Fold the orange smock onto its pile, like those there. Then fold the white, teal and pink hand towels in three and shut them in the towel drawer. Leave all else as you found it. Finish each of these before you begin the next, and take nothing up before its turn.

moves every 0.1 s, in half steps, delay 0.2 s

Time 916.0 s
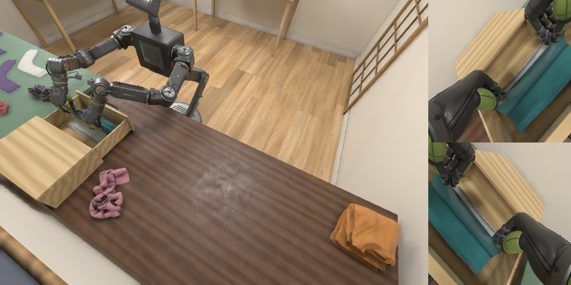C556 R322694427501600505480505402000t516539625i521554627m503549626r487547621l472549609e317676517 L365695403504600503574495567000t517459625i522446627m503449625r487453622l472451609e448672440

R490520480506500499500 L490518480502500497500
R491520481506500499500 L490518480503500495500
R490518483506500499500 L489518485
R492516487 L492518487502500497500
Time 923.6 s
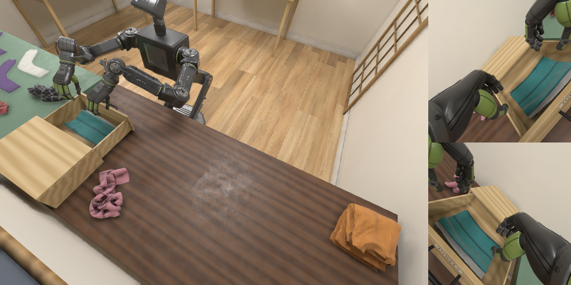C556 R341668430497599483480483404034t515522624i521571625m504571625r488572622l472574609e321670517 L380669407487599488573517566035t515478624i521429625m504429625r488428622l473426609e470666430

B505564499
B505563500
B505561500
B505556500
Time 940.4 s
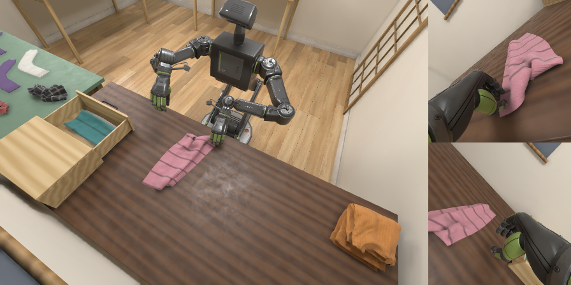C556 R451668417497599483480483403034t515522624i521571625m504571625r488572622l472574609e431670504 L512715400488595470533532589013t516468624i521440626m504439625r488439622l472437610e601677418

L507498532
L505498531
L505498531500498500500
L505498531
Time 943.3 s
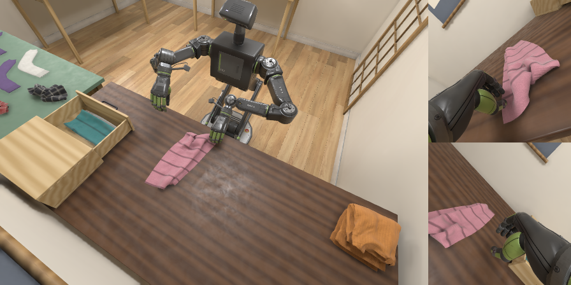C556 R451668417497599483480483403034t515522624i521571625m504571625r488572622l472574609e431670504 L512714400485594469540534585012t515467625i521440626m504439625r488439622l472437610e604676418

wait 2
L499500502
L500502500
L500502500
hold
Lt500501500
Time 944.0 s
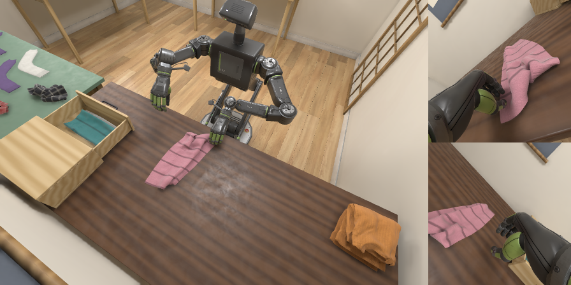C556 R451668417497599483480483403034t515522624i521571625m504571625r488572622l472574609e431670504 L511716399485594469540535585011t515466624i521440626m504439625r488439622l472437610e604677418

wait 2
L502502504
L505502511t500502500
L508502516
L507504517
L507504517t500504501
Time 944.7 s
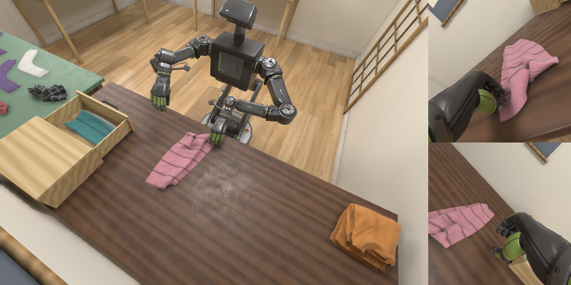C556 R451668417497599483480483403034t515522624i521571625m504571625r488572622l472574609e431670504 L512716401485594469540535585010t515464623i521440626m504439625r488439622l472437610e604677419

L507504517t500505502
L507506517t500506502
L507506517t499508503
L507506517t499510503
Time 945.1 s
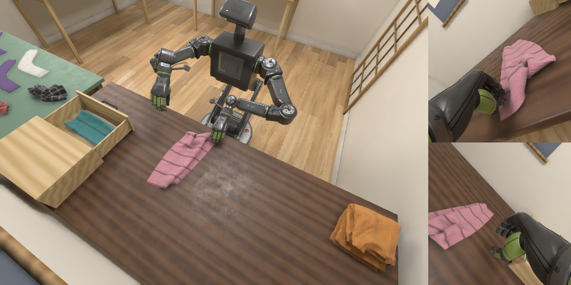C556 R451668417497599483480483403034t515522624i521571625m504571625r488572622l472574609e431670504 L513716404485594469540535585008t515462623i521440626m504439625r488439622l472437610e605678419

L507506517t499511503
L509508519t499513503
L509508519t499514503
L509510519t499515503
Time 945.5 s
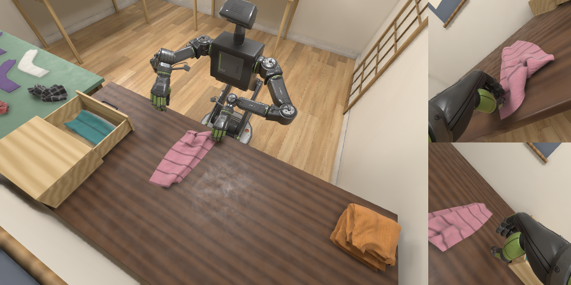C556 R451668417497599483480483403034t515522624i521571625m504571625r488572622l472574609e431670504 L514716407484594468540535585007t515461623i521440626m504439625r488439622l472437610e605679419

L508510520t499516503
L507510517t499517503
Lt499518503
Lt499519503
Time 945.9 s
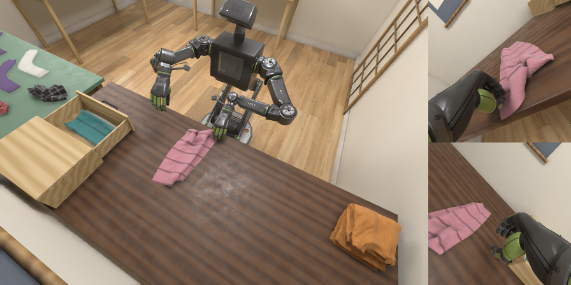C556 R451668417497599483480483403034t515522624i521571625m504571625r488572622l472574609e431670504 L516716410484593468540535585007t515461623i521440626m504439625r488439622l472437610e605679419

Lt499520503
Lt499520503
L505510506t499521503
L506508512
L510508514t499520503
L510510514t499519503
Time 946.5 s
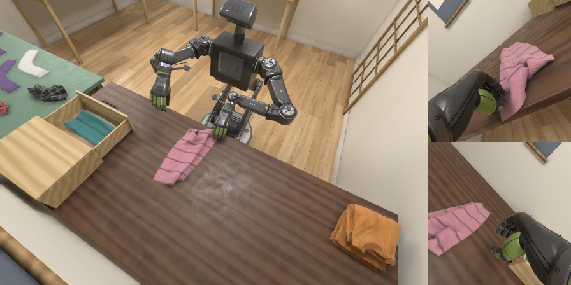C556 R451668417497599483480483403034t515522624i521571625m504571625r488572622l472574609e431670504 L516716411484593468540535584010t515465623i521440626m504439625r488439622l472437610e606679419

L510510514
L508510516
L506510512
L504510508t500517503
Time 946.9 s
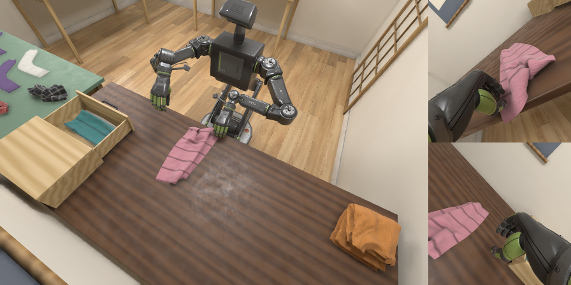C556 R451668417497599483480483403034t515522624i521571625m504571625r488572622l472574609e431670504 L517715413484594468540535585014t515468624i521440626m504439625r488439622l472437610e606680419

Lt500516503
L504508505
L504508505t500515502
hold
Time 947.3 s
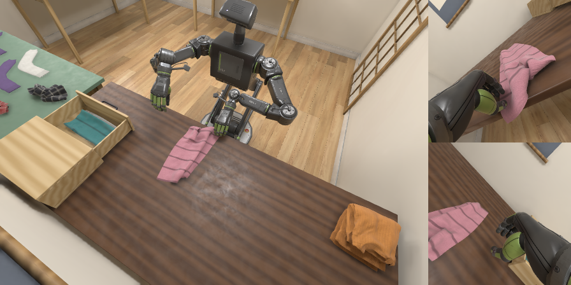C556 R451668417497599483480483403034t515522624i521571625m504571625r488572622l472574609e431670504 L518715414484594468540535585014t515468625i521440626m504439625r488439622l472437610e606680419

Lt499513501
hold
Lt499512501
L500496503t500524500i500489500m500489500r500490500l501491500
L499492504501504498500t500532498i500483500m500485500r500484500l500488500
L499492504501506498500t500531497m500486500l500488500
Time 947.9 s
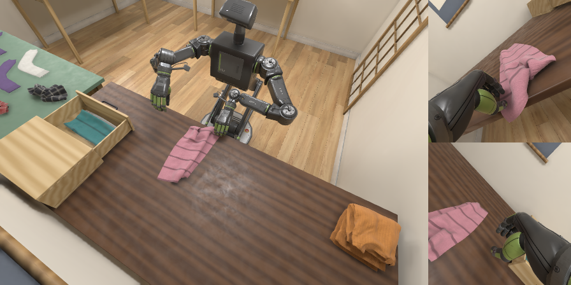C556 R451668417497599483480483403034t515522624i521571625m504571625r488572622l472574609e431670504 L518715414485594469540535585015t515469625i521440626m504439625r488439622l472437610e606679419

L501488506501506498500t500516497m500492500l500491499
L502486511498506499500t500492500
L506492516493504503500t500484501
L509498521489504505500t500484501
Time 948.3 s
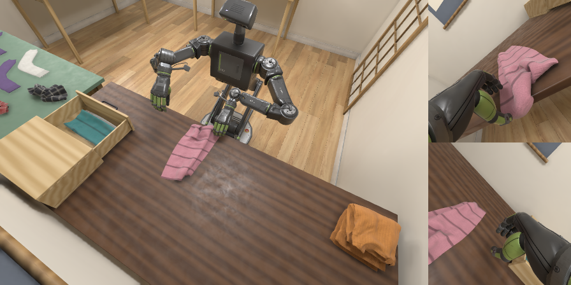C556 R451668417497599483480483403034t515522624i521571625m504571625r488572622l472574609e431670504 L518713415485594470544533583063t515501623i521423626m504424625r488423622l473423609e607678419

L511502525488504506500
L510504527490502507500t500496500
L510504524490502507500
L506510522487502508500
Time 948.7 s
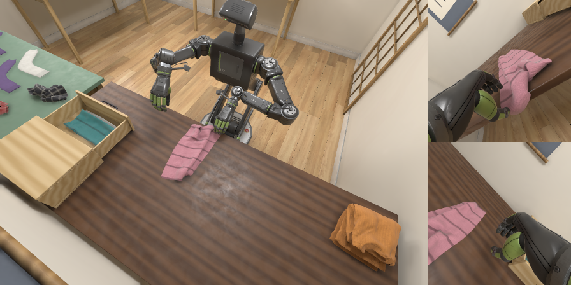C556 R451668417497599483480483403034t515522624i521571625m504571625r488572622l472574609e431670504 L519713419481592465545540580047t515485624i521423626m504423625r488423622l473421609e608680420

L507514517481502509500
L507518515480500510500e498524506
L506520512479500512500
L503522510478500514500
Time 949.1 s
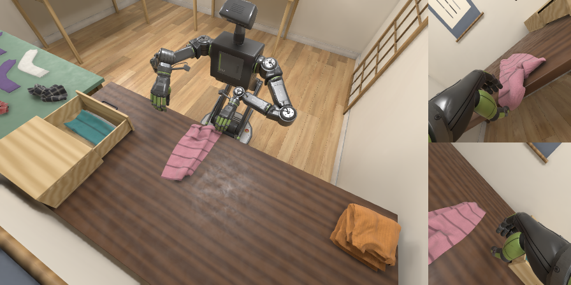C556 R451668417497599483480483403034t515522624i521571625m504571625r488572622l472574609e431670504 L521715423474585454543553573046t515483624i521423626m504423625r488423622l473421609e608686421

L503524510479500512500
L503522507479500512500
L500520503478500514500
L498520499478500514500e493522507
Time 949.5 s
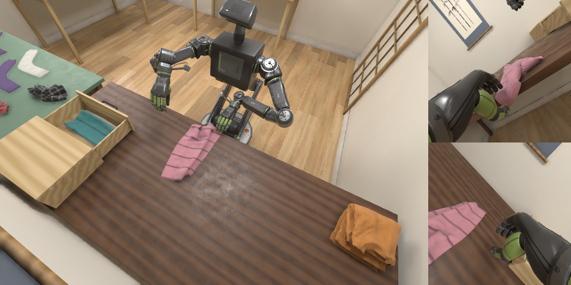C556 R451668417497599483480483403034t515522624i521571625m504571625r488572622l472574609e431670504 L521720425467574442537567564046t515483624i521423626m504423625r488423622l473421609e608693424

L496518495478500514500
L493514490483500510500
L490510486492500504500
L488506479
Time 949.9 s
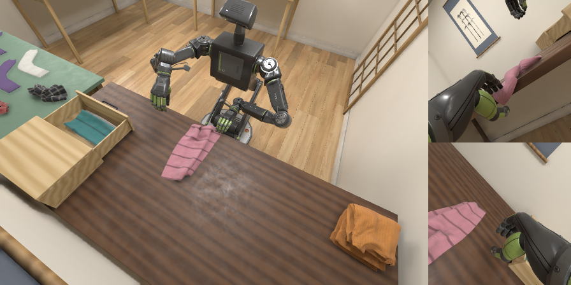C556 R451668417497599483480483403034t515522624i521571625m504571625r488572622l472574609e431670504 L521723424461561431531579553046t515483624i521423626m504422625r488423622l473421609e607697425

L487504476i500502500m501503500
L490504480i499503500
L495504489
Li499504499m500504499
